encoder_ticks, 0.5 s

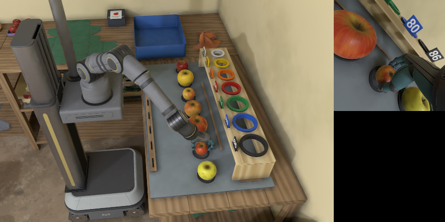R joints 48 48 3 78 44 36 -79, 502 -341 43, 0 0 -100, 100 0 0, 48, tips 13 9 104, 18 70 105, 4 70 105. Torso joints 513. Base. Camera 279 -1105 1028, 7 71 -70, 99 -10 0
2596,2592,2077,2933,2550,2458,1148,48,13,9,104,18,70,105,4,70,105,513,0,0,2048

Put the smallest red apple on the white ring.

2540,2478,2047,2968,2506,2506,1248,33,14,23,103,18,62,105,4,64,104,513,0,0,2048
